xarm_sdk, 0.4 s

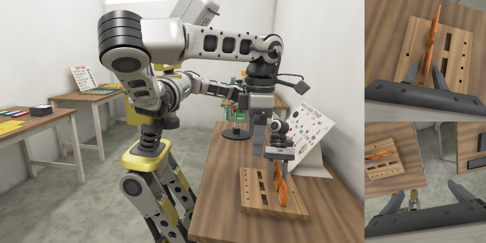R 348 -320 1069, 0 0 -100, 0 -100 0, 110. L 490 -8 787, 0 -50 -87, -100 0 0, 36. Base. Camera 286 -832 1277, -22 93 -31, 97 22 -1
right.set_servo_cartesian([348.2, -319.7, 1069.4, 180.0, 0.0, 0.0])
right.set_gripper_position(850)
left.set_servo_cartesian([490.1, -8.3, 787.1, 179.8, -30.0, -90.0])
left.set_gripper_position(281)
base.move(0.0, 0.0, 0.0)

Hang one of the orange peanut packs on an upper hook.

right.set_servo_cartesian([348.1, -319.7, 1069.7, 180.0, 0.0, 0.0])
left.set_servo_cartesian([490.5, -10.1, 784.4, 179.9, -30.1, -90.0])
